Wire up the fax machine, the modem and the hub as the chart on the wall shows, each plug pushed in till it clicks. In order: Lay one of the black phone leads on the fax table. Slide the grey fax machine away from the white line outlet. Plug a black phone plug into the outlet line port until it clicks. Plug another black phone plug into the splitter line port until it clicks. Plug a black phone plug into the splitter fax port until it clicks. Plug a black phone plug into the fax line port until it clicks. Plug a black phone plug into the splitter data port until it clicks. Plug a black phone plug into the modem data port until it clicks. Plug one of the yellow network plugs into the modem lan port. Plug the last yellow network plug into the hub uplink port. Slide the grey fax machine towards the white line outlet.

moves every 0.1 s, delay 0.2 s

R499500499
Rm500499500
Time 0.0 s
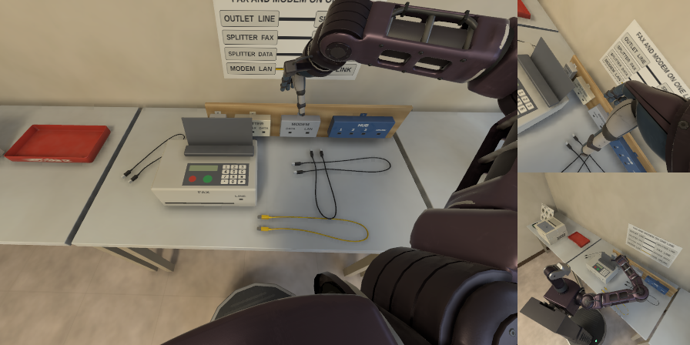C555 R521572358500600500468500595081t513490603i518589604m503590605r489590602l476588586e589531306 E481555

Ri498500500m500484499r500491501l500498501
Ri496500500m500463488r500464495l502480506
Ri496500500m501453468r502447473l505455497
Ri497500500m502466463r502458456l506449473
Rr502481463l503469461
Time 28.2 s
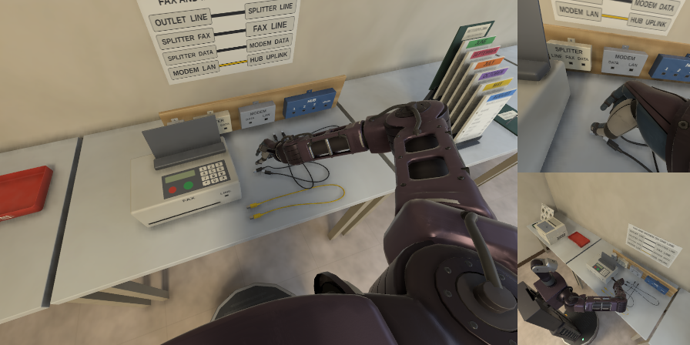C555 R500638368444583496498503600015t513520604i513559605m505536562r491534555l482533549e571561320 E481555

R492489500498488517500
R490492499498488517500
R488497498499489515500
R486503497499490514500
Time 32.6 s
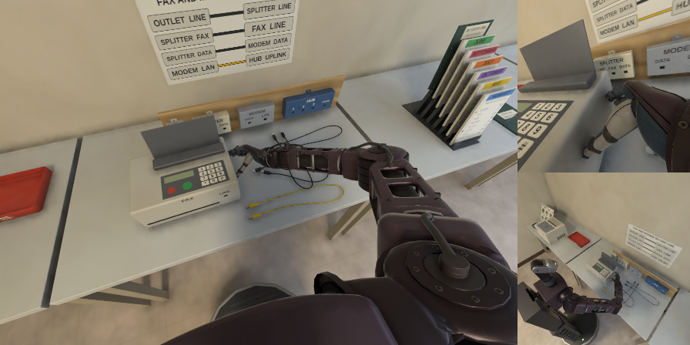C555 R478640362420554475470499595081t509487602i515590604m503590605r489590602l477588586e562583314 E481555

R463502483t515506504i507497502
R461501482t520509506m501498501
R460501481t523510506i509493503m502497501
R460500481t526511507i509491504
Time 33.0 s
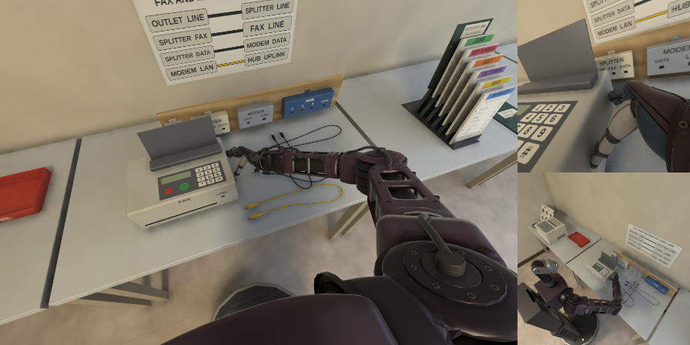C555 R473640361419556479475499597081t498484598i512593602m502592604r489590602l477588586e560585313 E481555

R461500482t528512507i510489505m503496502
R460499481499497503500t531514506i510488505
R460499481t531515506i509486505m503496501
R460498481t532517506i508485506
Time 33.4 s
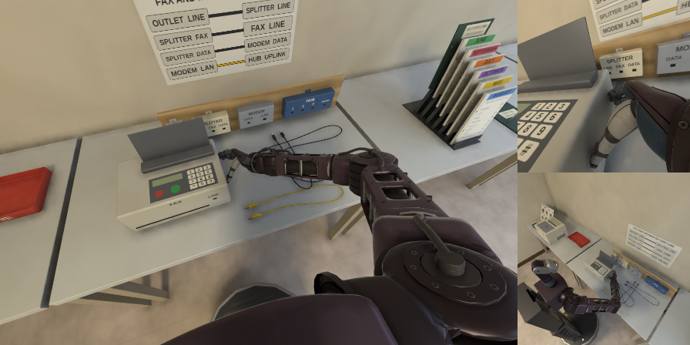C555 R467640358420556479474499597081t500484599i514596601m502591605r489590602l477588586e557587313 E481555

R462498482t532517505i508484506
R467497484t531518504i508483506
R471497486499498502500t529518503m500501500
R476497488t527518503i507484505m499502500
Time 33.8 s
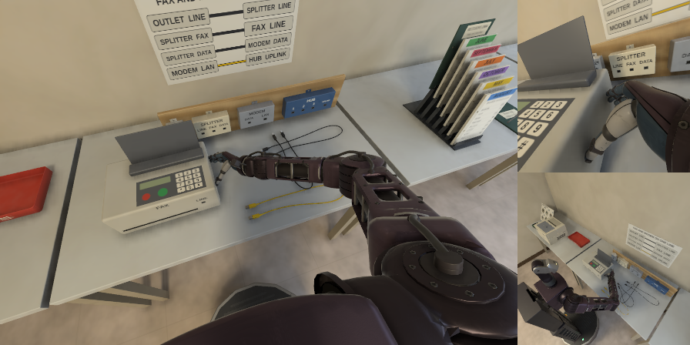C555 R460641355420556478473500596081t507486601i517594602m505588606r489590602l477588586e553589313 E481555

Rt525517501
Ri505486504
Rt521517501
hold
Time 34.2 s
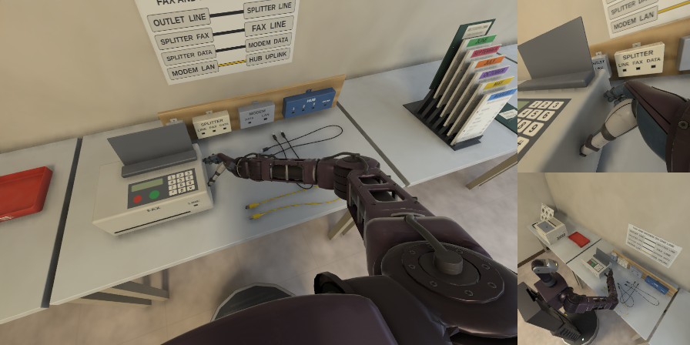C555 R456641354420555477472500596081t515489603i519588605m504589606r489590602l477588586e551590313 E481555

Rt517515501i503491502
Rt516514501i503493502
R487497493t514513501i502495501
Rt513512501i502497501
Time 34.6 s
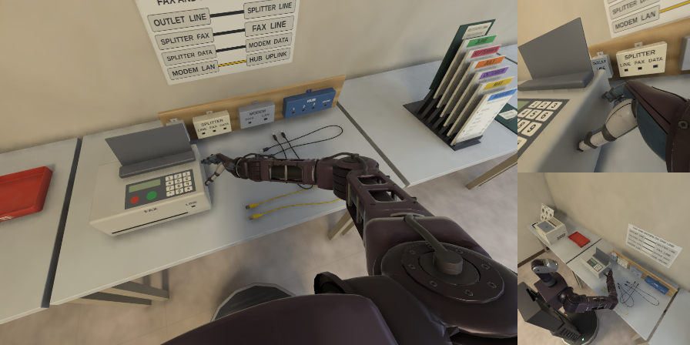C555 R456641353420555476472500596081t520492604i520584606m504589606r489590602l477588586e551590313 E481555

Rt511511501i502498500
Rt510510501i501499500
R487498494500499500500t509509502i501500500
R485498493500498500500t508509501i501502499
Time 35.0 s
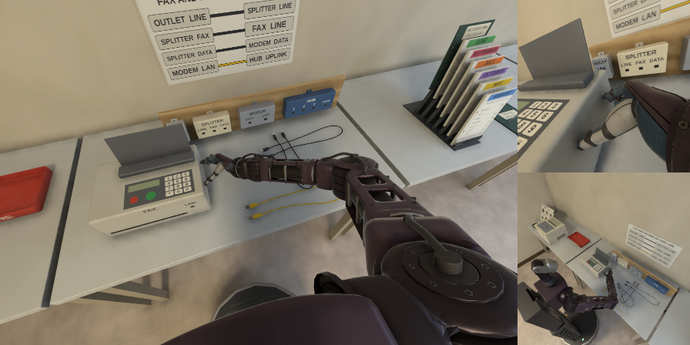C555 R456640353419554476472500596081t520493604i520583606m504589606r489590602l477588586e551590313 E481555

R480499492t507508502i502503499
R476499491500497501500t506507502i503504499
R470500489t505507501i504505498
R466500488t505507501i505505498
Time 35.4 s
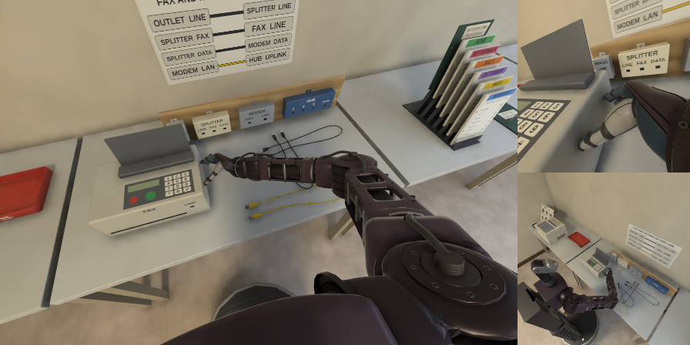C555 R455640353420555476470500596081t519492604i517583606m504589606r489590602l477588586e550589314 E481555

R463500486t506507502i506503499
R462500484
R460501482t510508503i509501500
R459501482t511509503m501499500
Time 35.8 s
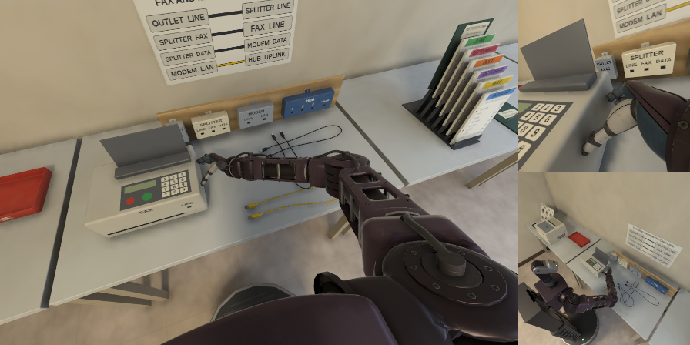C555 R450640353420555475471500596081t512490602i512589604m503590606r489590602l477588586e545590315 E481555

R459500481t515510503i511498501
R460500481t517510503m502498500
R460499481t519511503i512497501
R460499481t521511503i512496501m502498500
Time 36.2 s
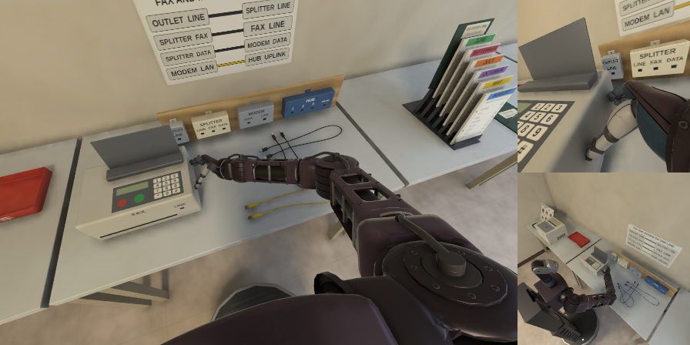C555 R443640352420555476471500596081t505488602i512592602m502591605r489590602l477588586e540591314 E481555

R460499481t523512504i512495502m502498501e474504497
R461498481t524512504i512494502e474503496
R464497482t524513503i512494502
R468497483499498502500t523512503i513493502m500499500
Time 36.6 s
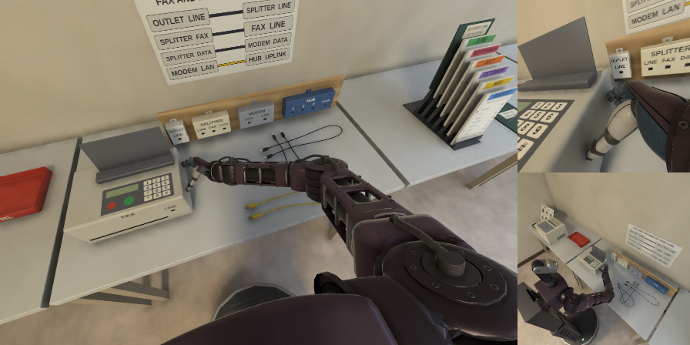C555 R437640349420555476470500596081t506488602i515593602m504590605r489590602l477588586e534592314 E481555

R474497486t523512502m499501500
R479496488i510493502
R481496488i508493502
Rt520511501
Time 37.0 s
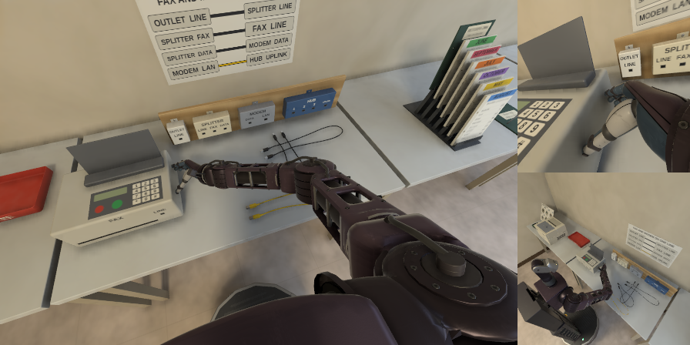C555 R431641347420555475470500595081t512490603i520592603m504589606r489590602l477588586e530593313 E481555

Rt519511501i506494501
Rt518510501
Rt516510501
Rt515509501i505495501
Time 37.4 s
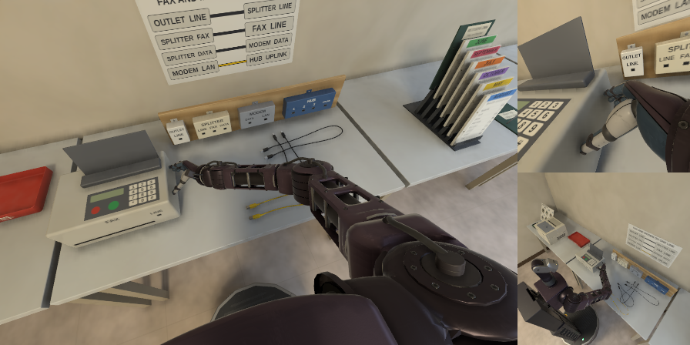C555 R430641346420555475470500595081t515491604i521591603m504590606r489590602l477588586e529593312 E481555

R489496492i504495501
Rt514508501i504496501
R491496493t513508501i503496501
R497495495t512507501i503497500
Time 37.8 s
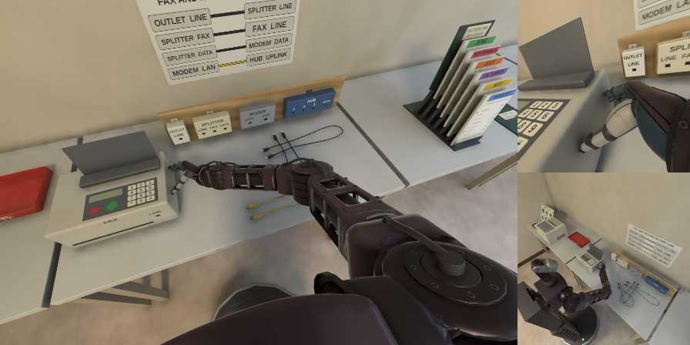C555 R429641346420554474469500595081t517491604i521590604m504590606r489590602l477588586e529593312 E481555

R504495498t511507501i502497500
R514495501t510505501i502498500
R521496505t506503501i502501499
R523497508t497498500i498504499
R519497507t490494499i496505499
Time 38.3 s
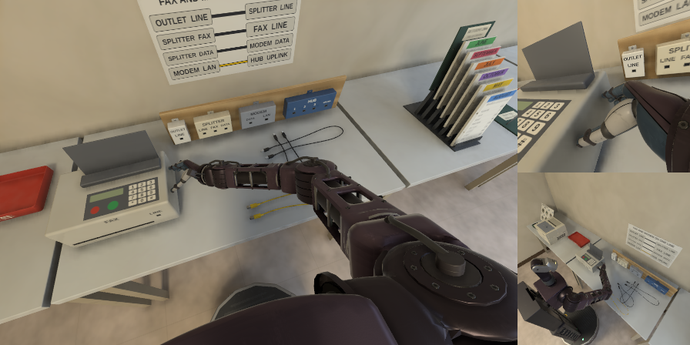C555 R431640346420554474468500595080t522495605i522586605m504590606r489590602l477588586e533593313 E481555

R511498503t489493498
Rt491495498i497502499
hold
hold
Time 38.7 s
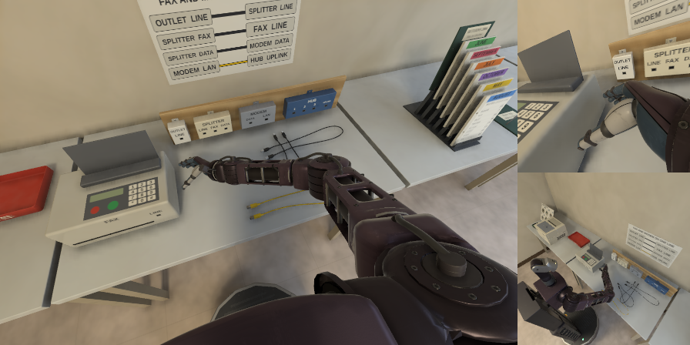C555 R439639349420554474469500595081t518492604i519588605m504590606r489590602l477588586e539591315 E481555

Rm500499500
Ri499500500m500485499r500493501l500499501
Ri497500500m500461488r500472498l501483506
Ri496500500m501452467r501450479l504457499
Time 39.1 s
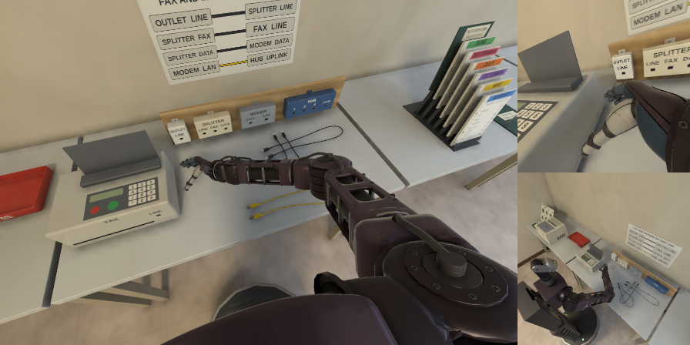C555 R440639349420554474469500595081t513489603i517589604m504589606r489590602l477588586e540591315 E481555

Rm502467461r502454458l506448476
Rm501487471r502475461l504467461
Rm501497487l502489469
hold
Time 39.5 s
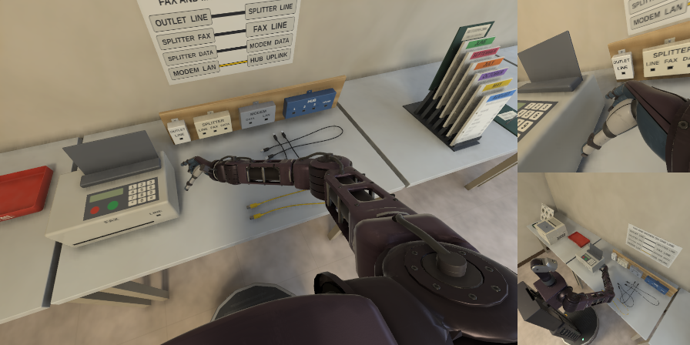C555 R440639349420554474469500595062t513489603i513589604m505538570r491535571l482536575e540591315 E481555

Rr500500495l501500495
R501497499t500516501i500488501l500500497
R505493499500500499500t500517501
R514489498501501498500t500515501i499487501l500500499
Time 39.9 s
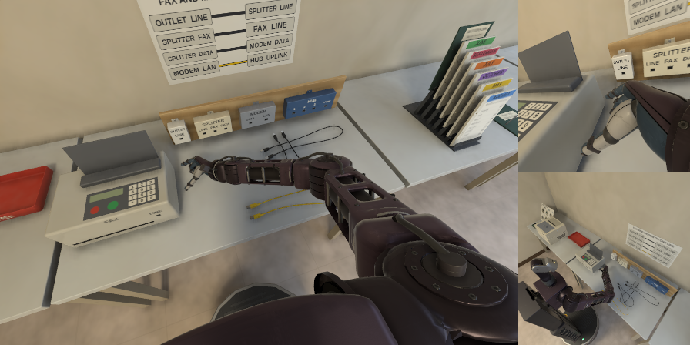C555 R440639349420554474469500595060t513490603i513589604m505536563r492533557l483533552e540591315 E481555

R524488495501502498500t500514500i499487500
R535492490501502497500t500514500i500487500
R544497485501502496500t500508500i500489500
R549503481501503495500t500502500i500495500
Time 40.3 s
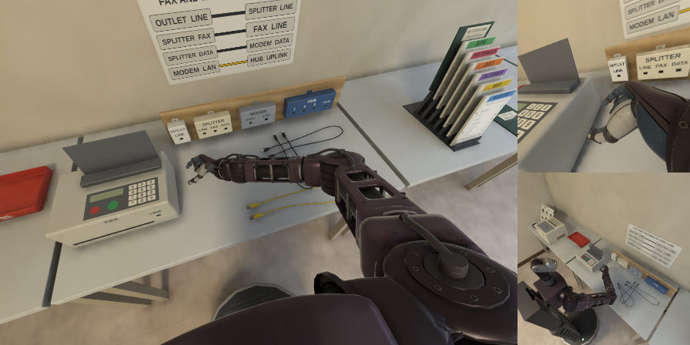C555 R446635348421556475470500595029t513511605i512569605m505536563r492533555l482533550e546589316 E481555

R551508479501503495500t500501500i500495500e548499483
R550511478501503495500t500502500i500496500e545499481
R550512478502503494500t500499500i500499500e543498479
R549513478502504494500t500506499i500494499m500500499l500500499e541499475
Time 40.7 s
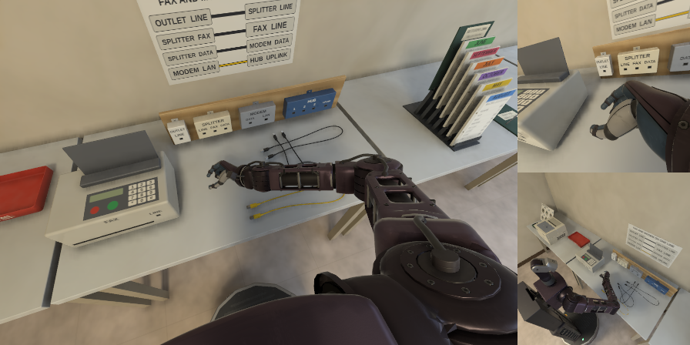C555 R464637342423561479474500597019t513517605i513561605m506536562r492533555l482533550e562588312 E481555

R548514478501504494500t500503500i500499500m499500500l500500499e538498473
R544514480501503495500t501506499i501493499m500500499e533497474
R537512483501502496500t500500501i500501500m500500501l500500501e527496478
R528510487t500499500e520497483
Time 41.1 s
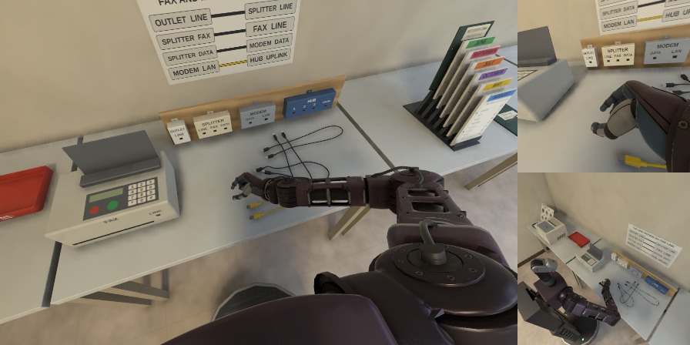C555 R483642334427567484479500598013t513521604i513557605m505536562r492533555l482533550e578588303 E481555

R519507491500501498500
R510504494
R504501498500501499500
hold
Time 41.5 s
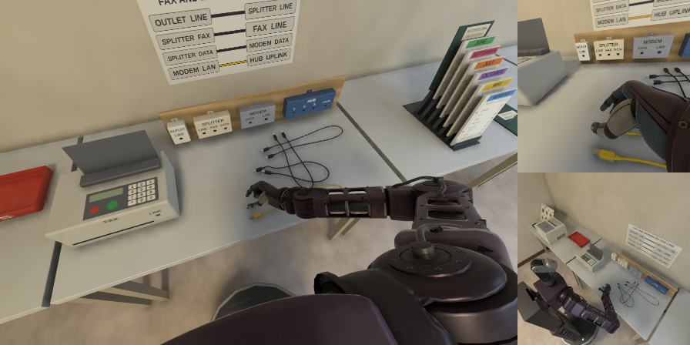C555 R493645329429569486481500598014t513521604i513558605m505536563r492533555l482533550e586586296 E481555

hold
R499500499
B501500499
B508501491
B522504477
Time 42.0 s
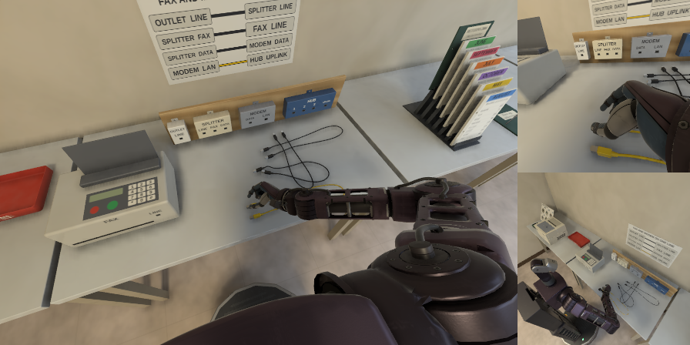C555 R494645329430570487482500598014t513520604i513558605m505536563r492533555l482533551e587586295 E481555

B537506461
B549507449
B558507441
B560507438
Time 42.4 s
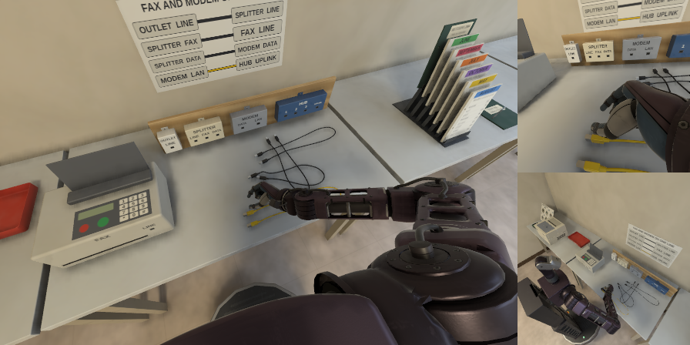C555 R494645330429570487482500598014t513520604i513558605m505536563r492533555l482533551e586586297 E481555

B557507440
B549506448
B538505461
B522503477
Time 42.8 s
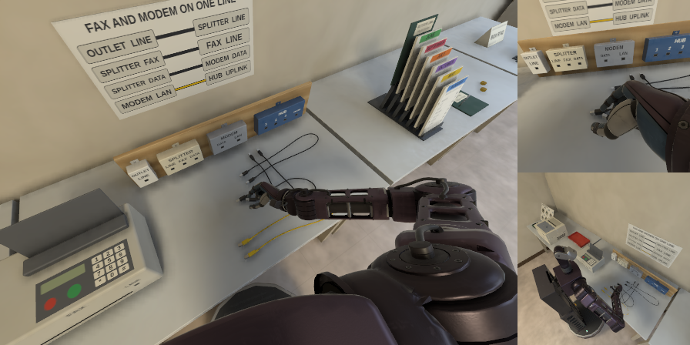C555 R495645329430570487482500598014t513520604i513558605m505536563r492533555l482533551e588586294 E481555

hold
hold
hold
hold
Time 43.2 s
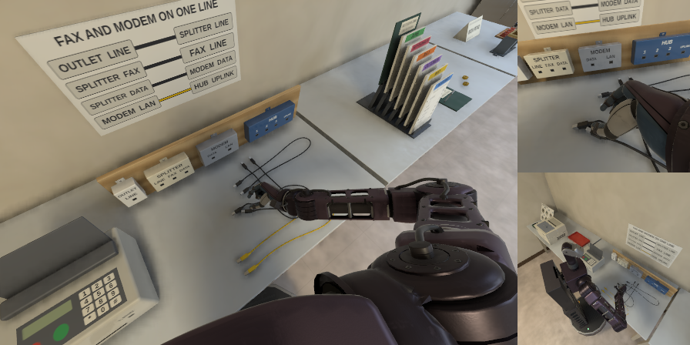C555 R495645328430570487481500598014t513520604i513558605m505536563r492533555l482533551e588586294 E481555

hold
hold
hold
hold
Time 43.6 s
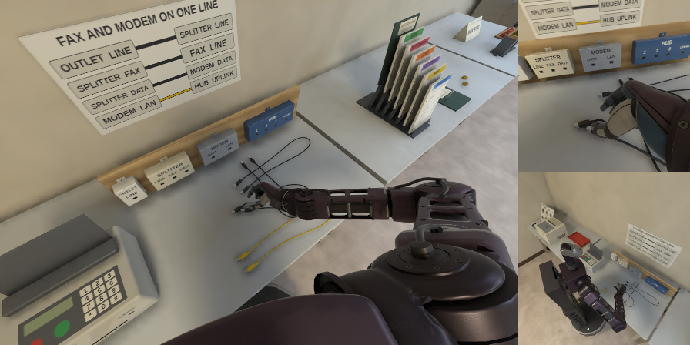C555 R494645329430570487482500598014t513520604i513558605m505536563r492533555l482533551e587586295 E481555

R501500499500501500500
R504500498500502500500
R508500497500504500500
R511500495500506500500
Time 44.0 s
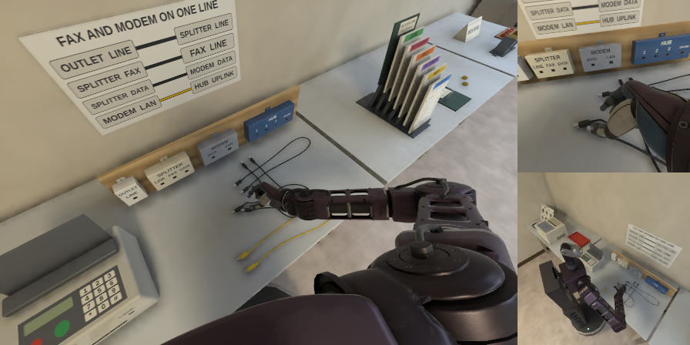C555 R495645329429570487482500598014t513520604i513558605m505536563r492533555l482533551e587586295 E481555

R513500495500507500500
R512500495500506500500
R510500496501505500500
R508500497501504500500
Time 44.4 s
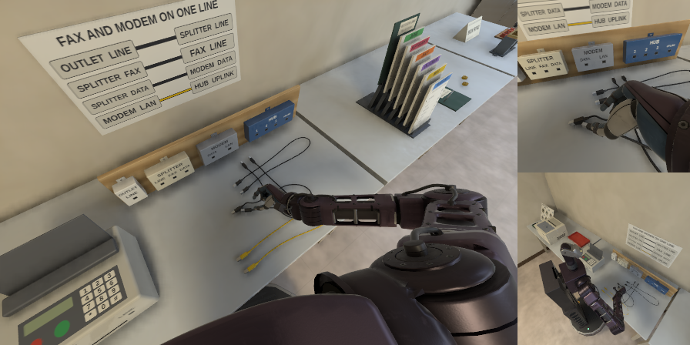C555 R499645327429570492489500599014t513520604i513558605m505536563r492533555l482533551e590586291 E481555

R505500498500503500500
R502500499
R500500499500501500500
hold
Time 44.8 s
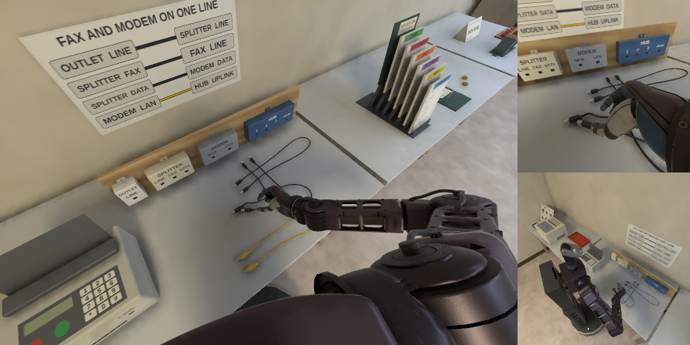C555 R502645327428570496494500600014t513520604i513558605m505536563r492533555l482533551e592586288 E481555

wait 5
R499500500
hold
hold
R496503500
R492505500
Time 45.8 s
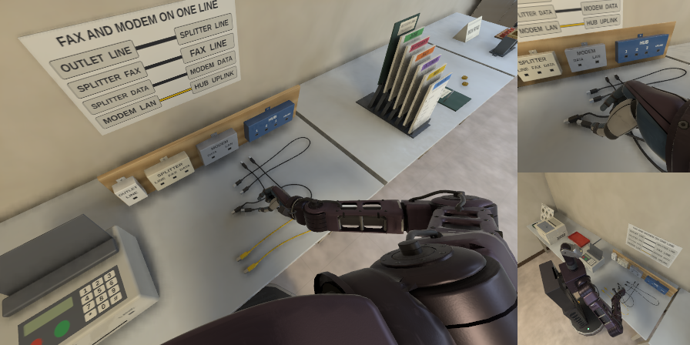C555 R502645327428569497495500600014t513520604i513558605m505536563r492533555l482533551e592586288 E481555

R487509500500499499500
R484512500500498499500
R483515499
R484516499499498500500
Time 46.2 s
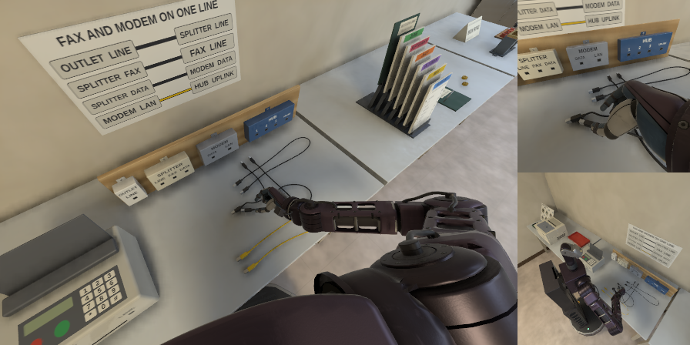C555 R499648327428570496494500600014t513520604i513558605m505536563r492533555l482533551e590588288 E481555

R488515499
R492514500
R495511499
R497508499
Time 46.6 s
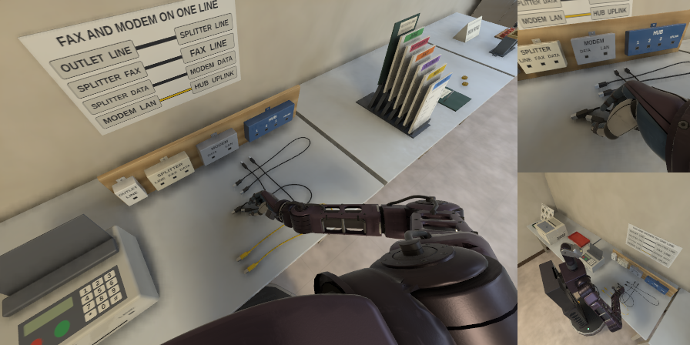C555 R494654326429570494492501600014t513520604i513558605m505536563r492533555l482533551e585594289 E481555

R498505500
R499503500
hold
hold
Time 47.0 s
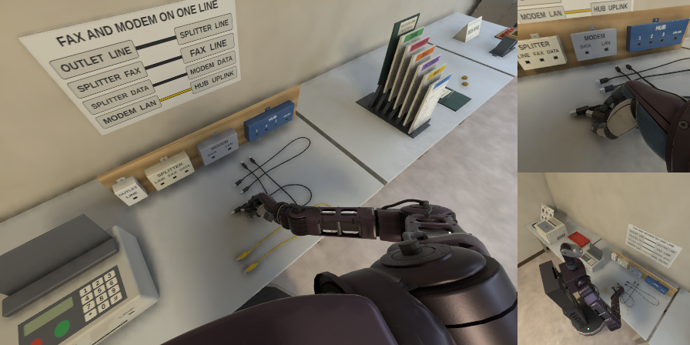C555 R493657327429570494492501600014t513520604i513558605m505536563r492533555l482533551e583596288 E481555

hold
Rt500504500i500496500
hold
Rt500504500i500496500
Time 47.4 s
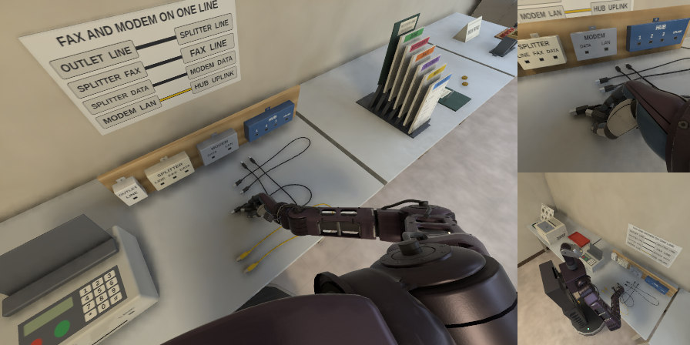C555 R493657327429570494492501600014t513521604i513558605m505536563r492533555l482533551e583597288 E481555

Rt500503500i500496500
Rt499503500i500496500
Rt499503500i500496500
Rt500503500i501496500
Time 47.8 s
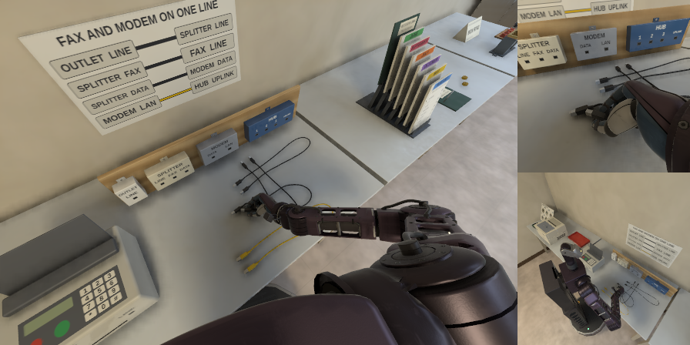C555 R493657326429570494492501600007t513525604i513553605m505536563r492533555l482533551e583597288 E481555

Rt500504500i501496500
Rt500504500i501495500
Rt500501500i500499500
Rt500508498i501491497m500500498r500500499l500500499
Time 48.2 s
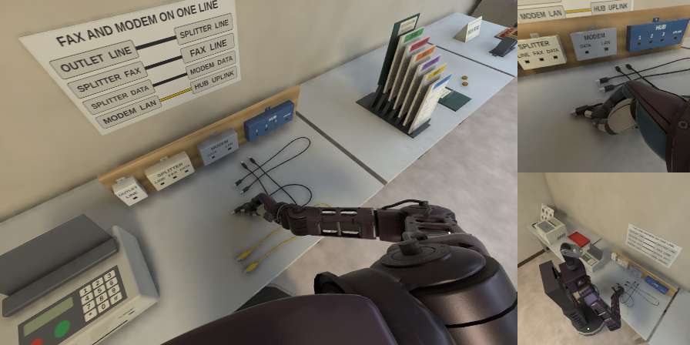C555 R493657326429570494492501600002t513528604i514549605m505536563r492533555l482533551e583596288 E481555

Rt501516495i502484494m500500497r500500498l501500498
Rt501514496i502486495r500500497
Rt500509497i501491497m500500497l501500498
Rt500509497m500500497r500500498l501500498
